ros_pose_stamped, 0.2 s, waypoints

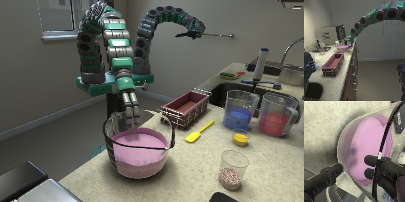R 840 -482 233, 61 -26 -75, 69 -29 67, 33, tips 0 -26 145, 12 25 146, -12 25 146. L 476 243 450, 33 -94 -7, -94 -32 -15, 126, tips 0 75 145, 12 -74 147, -12 -74 147. Camera 1279 -813 548, -66 63 -40, 67 74 5
right_pose: {position: {x: 0.8396, y: -0.4824, z: 0.2331}, orientation: {x: 0.778, y: 0.517, z: 0.197, w: 0.297}}
right_gripper: {position: 0.0334}
right_thumb: {thumb_x: 0.0000, thumb_y: -0.0257, thumb_z: 0.1453}
right_index: {index_x: 0.0115, index_y: 0.0248, index_z: 0.1465}
right_middle: {middle_x: -0.0115, middle_y: 0.0248, middle_z: 0.1465}
left_pose: {position: {x: 0.4764, y: 0.2433, z: 0.4504}, orientation: {x: 0.562, y: -0.467, z: 0.586, w: 0.350}}
left_gripper: {position: 0.1261}
left_thumb: {thumb_x: 0.0000, thumb_y: 0.0751, thumb_z: 0.1454}
left_index: {index_x: 0.0115, index_y: -0.0741, index_z: 0.1465}
left_middle: {middle_x: -0.0115, middle_y: -0.0741, middle_z: 0.1465}

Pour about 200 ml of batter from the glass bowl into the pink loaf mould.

right_pose: {position: {x: 0.8404, y: -0.4823, z: 0.2299}, orientation: {x: 0.778, y: 0.517, z: 0.197, w: 0.298}}
right_gripper: {position: 0.0227}
right_thumb: {thumb_x: 0.0000, thumb_y: -0.0188, thumb_z: 0.1433}
right_index: {index_x: 0.0115, index_y: 0.0198, index_z: 0.1455}
right_middle: {middle_x: -0.0115, middle_y: 0.0198, middle_z: 0.1455}
left_pose: {position: {x: 0.4763, y: 0.2434, z: 0.4504}, orientation: {x: 0.562, y: -0.468, z: 0.586, w: 0.350}}
